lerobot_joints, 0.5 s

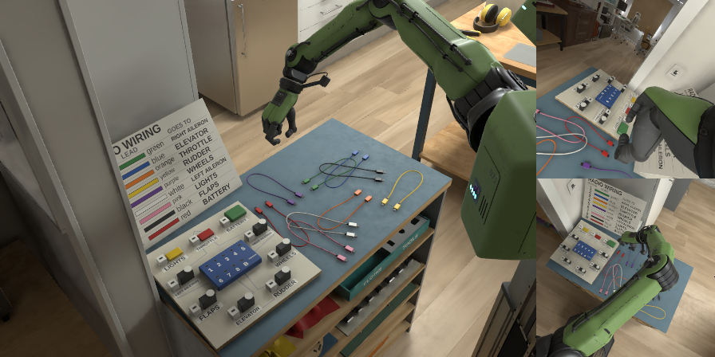R joints -51 113 73 47 80, 447 -490 1128, -4 5 -100, 72 69 1, 13, tips 17 25 106, 18 64 108, 6 43 74, -10 40 66. Torso joints 894. Base. Camera 452 593 1941, 3 -75 -66, -100 0 -4
{"j1.pos": -50.5, "j2.pos": 112.7, "j3.pos": 73.4, "j4.pos": 46.5, "j5.pos": 79.7, "grip.pos": 14, "thumb_x.pos": 16.7, "thumb_y.pos": 25.5, "thumb_z.pos": 106.5, "index_x.pos": 17.5, "index_y.pos": 64.2, "index_z.pos": 108.1, "middle_x.pos": 6.0, "middle_y.pos": 43.5, "middle_z.pos": 74.0, "ring_x.pos": -10.1, "ring_y.pos": 40.2, "ring_z.pos": 66.0, "t1.pos": 894.0, "forward.pos": 0.0, "left.pos": 0.0, "turn_left.pos": 0.0}

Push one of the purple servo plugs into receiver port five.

{"j1.pos": -52.4, "j2.pos": 112.1, "j3.pos": 68.0, "j4.pos": 51.4, "j5.pos": 75.7, "grip.pos": 8, "thumb_x.pos": 17.2, "thumb_y.pos": 30.3, "thumb_z.pos": 106.3, "index_x.pos": 17.5, "index_y.pos": 63.1, "index_z.pos": 108.1, "middle_x.pos": 6.0, "middle_y.pos": 43.5, "middle_z.pos": 75.0, "ring_x.pos": -10.1, "ring_y.pos": 40.2, "ring_z.pos": 66.8, "t1.pos": 894.1, "forward.pos": 0.0, "left.pos": 0.0, "turn_left.pos": 0.0}
